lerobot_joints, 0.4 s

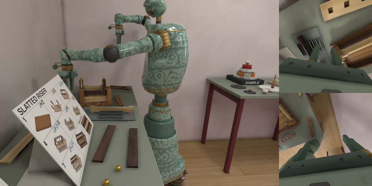R joints 166 63 -147 119 -96 106 -172, 361 -344 372, 0 -1 -100, -1 -100 1, 110. L joints 79 29 -76 54 108 -105 29, 603 283 129, 0 0 -100, -46 -89 0, 35. Torso joints 378. Base. Camera 181 1414 485, -1 -95 -31, -100 0 4
{"right_j1.pos": 166.2, "right_j2.pos": 62.5, "right_j3.pos": -146.5, "right_j4.pos": 119.1, "right_j5.pos": -95.7, "right_j6.pos": 106.4, "right_j7.pos": -172.3, "right_grip.pos": 100, "left_j1.pos": 78.7, "left_j2.pos": 29.3, "left_j3.pos": -75.8, "left_j4.pos": 53.8, "left_j5.pos": 108.0, "left_j6.pos": -104.7, "left_j7.pos": 28.8, "left_grip.pos": 32, "t1.pos": 377.7, "forward.pos": 0.0, "left.pos": 0.0, "turn_left.pos": 0.0}

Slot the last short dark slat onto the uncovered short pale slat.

{"right_j1.pos": 166.1, "right_j2.pos": 62.5, "right_j3.pos": -146.5, "right_j4.pos": 119.2, "right_j5.pos": -95.7, "right_j6.pos": 106.3, "right_j7.pos": -172.2, "right_grip.pos": 100, "left_j1.pos": 77.9, "left_j2.pos": 37.2, "left_j3.pos": -77.6, "left_j4.pos": 55.7, "left_j5.pos": 109.2, "left_j6.pos": -101.1, "left_j7.pos": 39.1, "left_grip.pos": 32, "t1.pos": 378.4, "forward.pos": 0.0, "left.pos": 0.0, "turn_left.pos": 0.0}
